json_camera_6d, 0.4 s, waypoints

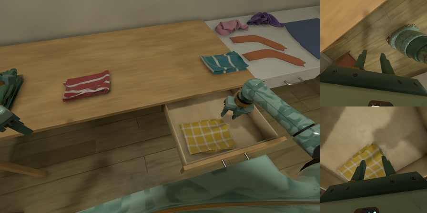R 346 46 709, -6 54 84, 97 24 -9, 46. L -433 67 440, -1 56 83, 86 42 -28, 39. Base. Head -15 56. Camera 1395, 0 -56 -83
{"right": {"position": [0.346, 0.046, 0.709], "rotation": [0.253, -0.806, 0.535, 0.966, 0.242, -0.091], "gripper": 0.046}, "left": {"position": [-0.433, 0.067, 0.440], "rotation": [0.502, -0.715, 0.486, 0.865, 0.419, -0.277], "gripper": 0.039}, "base": [0.000, 0.000, 0.000], "head": [-0.262, 0.978]}

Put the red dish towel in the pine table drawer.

{"right": {"position": [0.316, 0.014, 0.678], "rotation": [-0.005, -0.829, 0.559, 1.000, 0.002, 0.012], "gripper": 0.050}, "left": {"position": [-0.433, 0.067, 0.440], "rotation": [0.502, -0.715, 0.486, 0.865, 0.419, -0.277], "gripper": 0.039}, "base": [0.000, 0.000, 0.000], "head": [-0.261, 0.978]}
